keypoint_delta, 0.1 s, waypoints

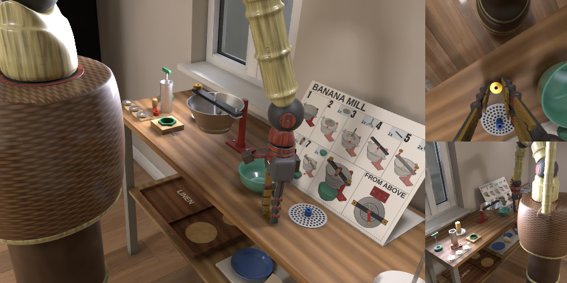R 186 642 819, 1 100 0, -11 0 99, 26. Base. Camera 665, 2 48 88, 100 -5 0

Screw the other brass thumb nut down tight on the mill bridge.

R501470500495500526501500474 B501499500
